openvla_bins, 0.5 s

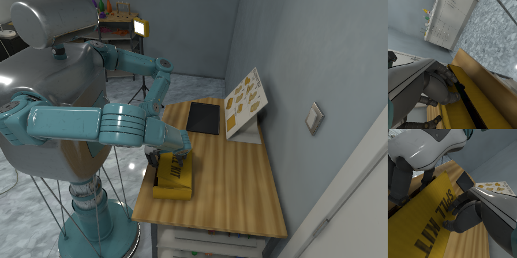R -51 131 974, 2 78 62, 7 -62 78, 26, tips 15 26 125, 21 68 126, 4 67 125. L -150 136 980, 27 77 57, 8 -61 79, 26, tips 10 -27 124, 22 -67 126, 4 -68 126. Base. Camera 818, 9 -78 -62

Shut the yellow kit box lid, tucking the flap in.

127 129 129 128 128 128 73 128 128 128 127 127 128 128 128 128 123 130 130 129 126 128 68 133 128 128 128 128 128 128 128 128 128 128 128
